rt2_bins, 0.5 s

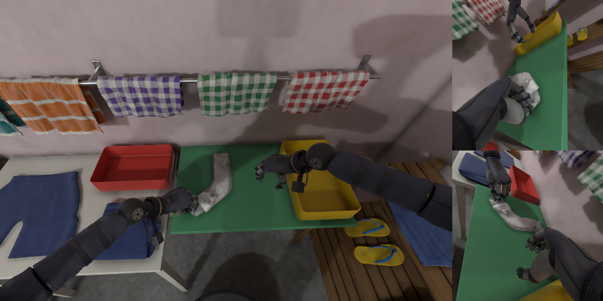R 497 -148 922, -1 0 -100, 54 84 0, 47, tips 15 16 125, 21 78 125, 4 78 125, -12 78 122, -28 81 109. L 438 126 833, 16 -22 -96, -56 78 -27, 0, tips 16 -44 121, 21 -57 124, 4 -56 124, -12 -55 122, -28 -57 109. Base. Head 0 50. Camera 127 0 1534, 64 0 -77, 0 -100 0

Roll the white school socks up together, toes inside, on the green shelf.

0 128 128 128 128 128 128 129 128 128 128 128 128 128 128 128 128 128 128 128 128 128 128 129 126 127 120 122 128 254 129 124 126 128 133 128 127 131 128 128 130 128 128 129 128 128 128 128 128 128
